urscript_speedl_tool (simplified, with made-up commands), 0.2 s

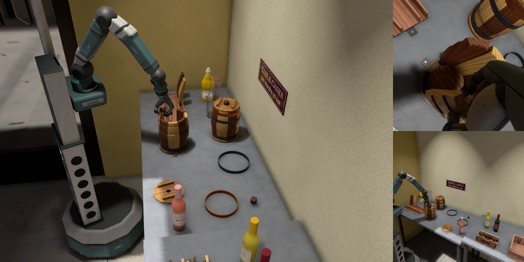R -185 964 1477, -45 87 -19, 85 49 18, 10, tips 18 29 108, 18 60 107, 6 46 64. Base. Camera 1169, 0 58 81, 100 -1 0

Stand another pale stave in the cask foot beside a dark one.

speedl(in_tool([0.002, 0.032, 0.047, 0.00, 0.00, 0.00]), a=5)
rq_move(255)
set_thumb([0.000, 0.000, 0.000])
set_index([0.000, 0.000, 0.000])
set_middle([0.000, 0.000, 0.000])
set_base([0.000, 0.000, 0.00])
